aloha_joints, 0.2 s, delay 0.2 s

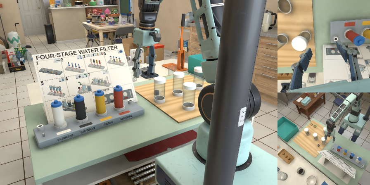R joints -2 17 -11 98 7 60 -27, 526 -47 180, 10 3 -99, -27 96 0, 79. Torso joints 347. Base. Camera -300 415 483, 81 -43 -39, -47 -88 -2
[-0.035, 0.303, -0.189, 1.710, 0.119, 1.039, -0.468, 0.58, 0.347, 0.000, 0.000, 0.000]

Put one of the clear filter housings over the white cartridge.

[0.079, 0.438, -0.221, 1.566, 0.106, 1.140, -0.603, 0.58, 0.347, 0.000, 0.000, 0.000]
